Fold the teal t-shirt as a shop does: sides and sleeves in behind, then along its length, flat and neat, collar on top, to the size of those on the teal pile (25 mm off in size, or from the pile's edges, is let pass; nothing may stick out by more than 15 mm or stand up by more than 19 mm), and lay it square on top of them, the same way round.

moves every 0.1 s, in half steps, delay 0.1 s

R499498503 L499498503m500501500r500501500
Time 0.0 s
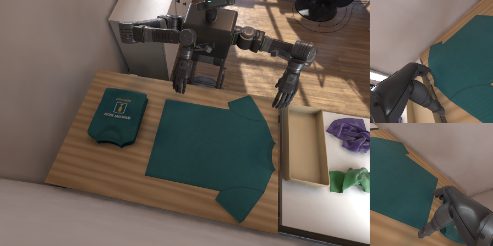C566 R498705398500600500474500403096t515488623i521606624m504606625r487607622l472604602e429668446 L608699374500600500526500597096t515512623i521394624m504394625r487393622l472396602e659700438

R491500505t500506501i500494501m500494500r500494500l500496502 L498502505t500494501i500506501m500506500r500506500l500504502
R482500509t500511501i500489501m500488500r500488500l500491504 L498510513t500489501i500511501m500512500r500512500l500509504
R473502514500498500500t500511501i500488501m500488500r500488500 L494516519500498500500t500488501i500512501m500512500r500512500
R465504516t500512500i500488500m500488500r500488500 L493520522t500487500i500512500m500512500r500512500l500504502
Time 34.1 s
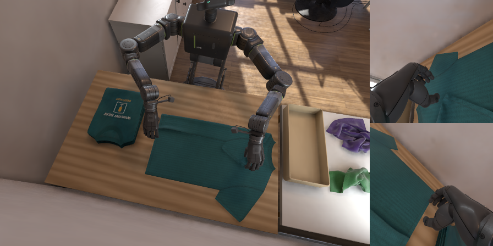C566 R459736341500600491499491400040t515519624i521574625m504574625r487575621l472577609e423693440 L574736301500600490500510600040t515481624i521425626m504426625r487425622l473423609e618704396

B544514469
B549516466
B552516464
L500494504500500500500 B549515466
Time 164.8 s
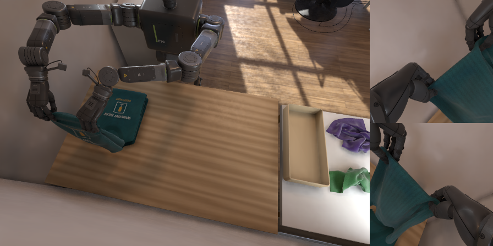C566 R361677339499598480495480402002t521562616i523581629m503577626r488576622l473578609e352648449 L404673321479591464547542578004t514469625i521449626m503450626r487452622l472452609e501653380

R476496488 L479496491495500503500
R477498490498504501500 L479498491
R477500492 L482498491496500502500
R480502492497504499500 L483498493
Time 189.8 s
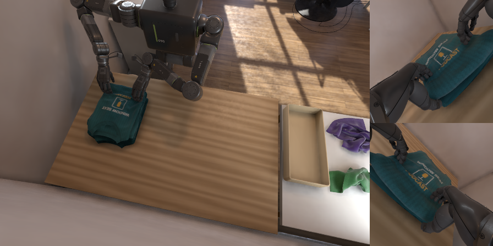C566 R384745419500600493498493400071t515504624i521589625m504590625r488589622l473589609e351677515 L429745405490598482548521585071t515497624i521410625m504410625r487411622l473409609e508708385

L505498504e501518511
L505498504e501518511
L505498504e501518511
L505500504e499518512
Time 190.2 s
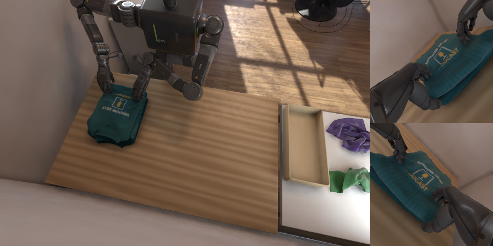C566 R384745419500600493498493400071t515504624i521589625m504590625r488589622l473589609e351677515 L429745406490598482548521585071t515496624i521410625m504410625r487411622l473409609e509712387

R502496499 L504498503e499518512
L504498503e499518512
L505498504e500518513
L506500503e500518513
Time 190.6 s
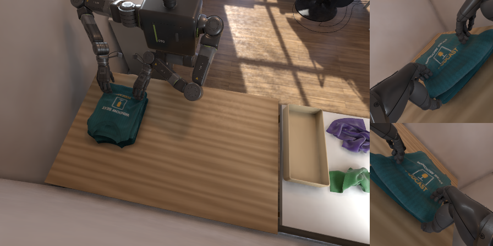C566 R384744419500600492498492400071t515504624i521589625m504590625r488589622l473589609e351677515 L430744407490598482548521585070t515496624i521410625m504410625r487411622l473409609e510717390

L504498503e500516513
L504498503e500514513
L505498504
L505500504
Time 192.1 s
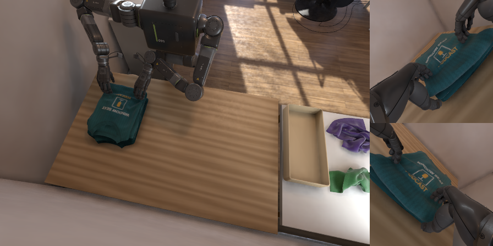C566 R384744419500600493498493400071t515504624i521589625m504590625r488589622l473589609e351676514 L431745408490598482548521585070t515496624i521410625m504410625r487411622l473409609e511720392

R500486496503500501500 L503486496502500499500
R501472493504498500500 L504474495504500498500
R499462489506498499500 L505464493505500497500
R495458487509498500500 L505460493507500496500e487472484
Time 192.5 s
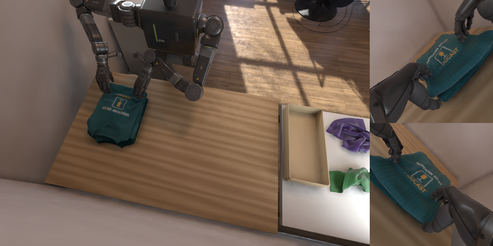C566 R384742418500600494498494400071t515504624i521589625m504590625r488589622l473589609e351676514 L431742408490598483548520585070t515496624i521410625m504410625r487411622l473409609e511719392

R492456481509498500500 L505456488511500494500e486456473
R491454478509498500500 L507452483512500493500e489448470
R489452474510496502500 L507452478516502492500e495446469
R487452471510494502500 L508454473517502489500e499444469
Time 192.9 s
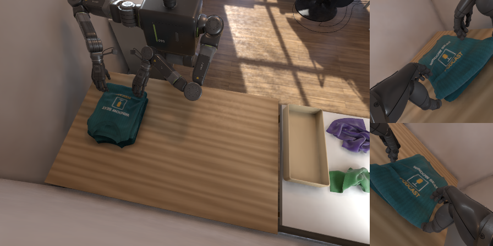C566 R382733415500600500500500400071t515504624i521589625m504590625r488589622l473589609e349675510 L432733406494599490549512586070t515496624i521410625m504410625r487410622l473409609e509711387

R486456469512494501500 L507456467515502490500e505444470
R483458468510496502500 L505458466516502492500e508444473
R481462469509496500500 L505460466516502492500e513442473
R481468469509496500500 L506466465514502493500e515444476
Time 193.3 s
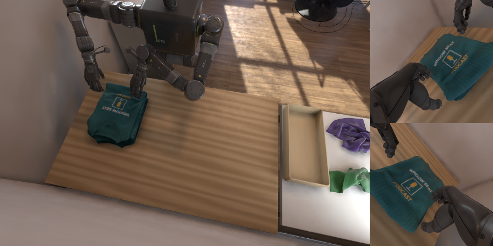C566 R378722408499600509504509400071t515504624i521589625m504590625r488589622l473589609e345672499 L434723399503600504551496586070t515496624i521410625m504410625r487410622l473409609e511696379

R483472473507496501500 L506472468511502494500e515448481
R488478477504498500500 L504478473509502495500e512454485
R493488488 L503488485505500497500e507472492
hold
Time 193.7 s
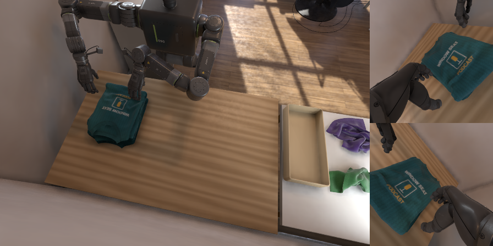C566 R374717403500599514506514401071t515504624i521589625m504590625r488589622l473589609e344670493 L435717393507599511552487585070t515496624i521410625m504410625r487410622l473409609e514687376

L503498501
R503498501 L503498501
hold
hold
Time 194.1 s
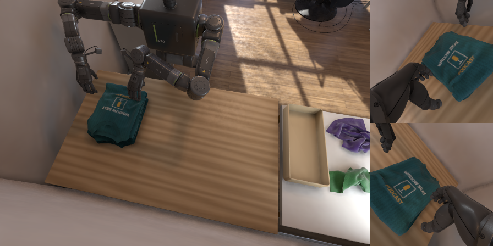C566 R374717403500599514506514401071t515504624i521589625m504590625r488589622l473589609e344669493 L435717393507599512551486585070t515496624i521410625m504410625r487410622l473409609e514687376

Rt505503501i500503500
Rt531520499i501516497m500510500r500504500l499503499
Rt553545487i503535487m500532497r499520498l497507497
Rt550567468i505545477m500545490r497534492l492520490
Rt518575455i504535477m500545482r495546478l489527483
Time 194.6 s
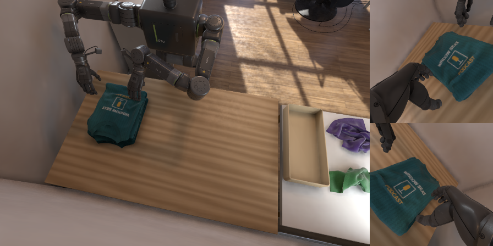C566 R374717403499599513506513401067t546522624i522606622m504603626r487596622l472591609e344669493 L435717393507599511551486585070t515496624i521410625m504410625r487410622l473409609e514687376

Rt489559461m500532480r496534479l490527479
Rt481533477i501507493m500515488l494517484
Rt489512492i501504496m500508492r499506494l498506493
Rt494504499r500503497l499502497
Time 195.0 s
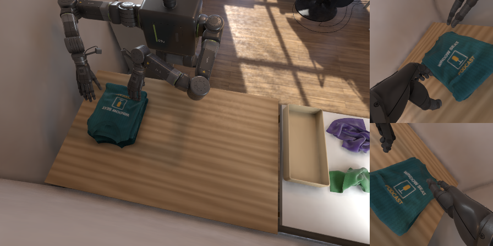C566 R374717403499599513506513401031t562600576i526641599m504650605r483642600l461621588e344669493 L435717393507599511551486585070t515496624i521410625m504410625r487410622l473409609e514687376

Rm500502498l500500499
Rl500500499
Rt499501499
Rl500500499
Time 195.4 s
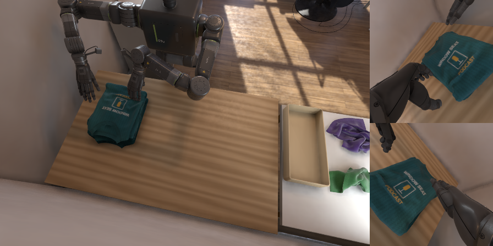C566 R374717403499599513506513401030t556604575i527644597m504653602r482645597l461619590e344669493 L435717393507599512551486585070t515496624i521410625m504410625r487410622l473409609e514687376

Rl499503496
Rl499504495
R503498501501500502500
hold
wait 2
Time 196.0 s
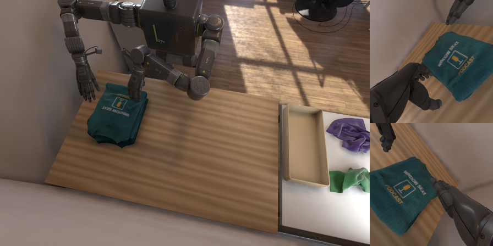C566 R374717403499599514506514401029t556604574i527644597m504653602r483645597l461620589e344669493 L435717393507599512551486585070t515496624i521410625m504410625r487410622l473409609e514687376

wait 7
Re501508502
hold
hold
hold
Re501494502
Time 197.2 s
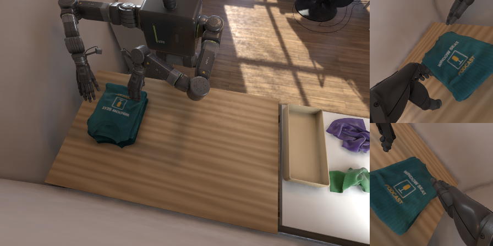C566 R374717403499599514506514401029t556604574i527644597m504653602r483645597l461620589e344670493 L435717393507599511551486585070t515496624i521410625m504410625r487410622l473409609e513687376

Re501496502
Re501498502
Re501502502
R502498499e500500504
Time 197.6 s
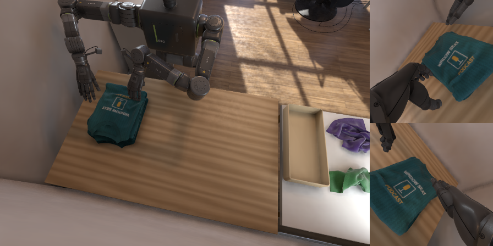C566 R374717403499599514506514401029t556604574i527644597m504653602r483645597l461620589e344670493 L435717393507599512551486585070t515496624i521410625m504410625r487410622l473409609e514687376

R506504494496500500500e500502504
R511510490491502500500e501504506
R514516488487504500500e501504506
R515518485484504499500e501504506
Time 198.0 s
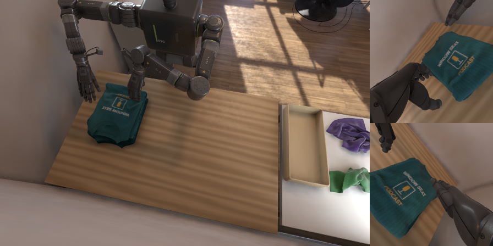C566 R375718402499599511506511401029t556604574i527644597m504653602r483645597l461620589e344670493 L435717393507599512551486585070t515496624i521410625m504410625r487410622l473409609e514687376

R517520484484504499500e500504504
R516524483484504499500e501504502
R517528480482504500500e500504500
R518532479479504500500e499504498
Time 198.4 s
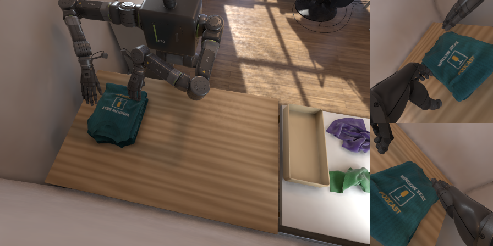C566 R377723398499600499502499400029t556604574i527644597m504653602r483645597l461620589e344670494 L435717393507599511551486585070t515496624i521410625m504410625r487410622l473409609e514687376

R518534479478506501500e500506496
R517536480478506501500e501522497
R517540480478506501500e498510488 Le498498501
R514542479475506500500e500532491 Le503494501
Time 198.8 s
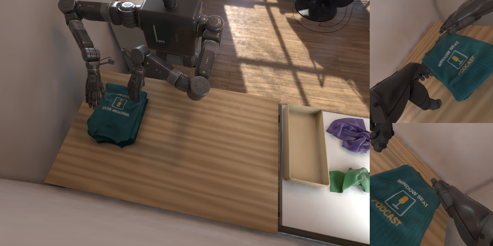C566 R381731393499599484498484401029t556604574i527644597m504653602r483645597l461620588e344672492 L435717393507599511551487585070t515496624i521410625m504410625r487410622l473409609e513687376

R516546478475506500500e507564496
R516568475473508501500e565744554
R516586471468512499500e641856579
R500610475464522496500e671874602
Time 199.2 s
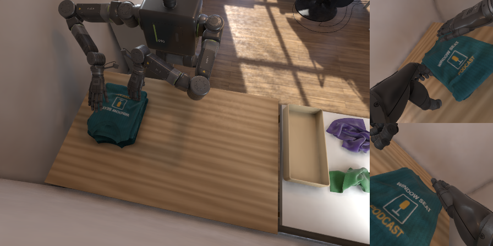C566 R385734388498597475501475403029t556604574i527644597m504653602r483645597l461620588e344675488 L435717393507599511551487585070t515496624i521410625m504410625r487410622l473409609e514686376

R460626494462538493500e717880641
R412638517466554491500e759858673
R370646541477562494500e751794684
R346648564e718708677
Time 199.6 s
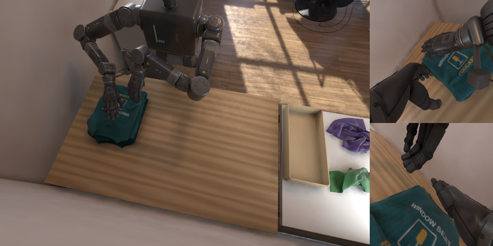C566 R405738374506591459516458410029t556604574i527644597m504653602r483645597l461620588e353709481 L435717393507599512551486585070t515496624i521410625m504410625r487410622l473409609e514686376

R358636573e660620639
R415590554e583546576
R479530511e519510515
R497512490e500502496
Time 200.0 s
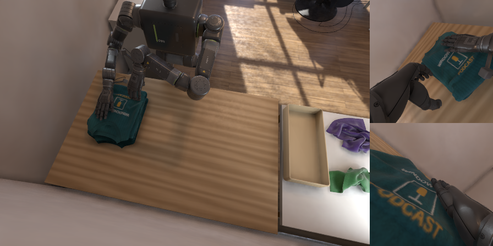C566 R384759383496589455490455411029t556604574i527644597m504653602r483645597l461620588e380735503 L435717394507599511551487585070t515496624i521410625m504410625r487410622l473409609e514686376

R496514493e499500498
R495512496e497498499
R495510498
R495508498
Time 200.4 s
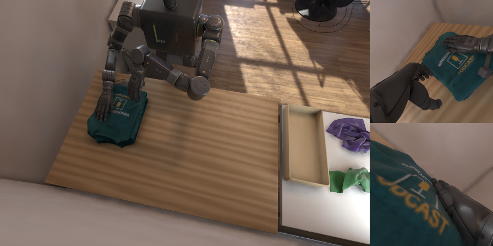C566 R382762382495589455490455411029t556604574i527644597m504653602r483645597l461620588e380735503 L435717393507599512551486585070t515496624i521410625m504410625r487410622l473409609e514686376

R497506499t500500501
hold
Rt501499501l499503496
Rt498500501l499503495
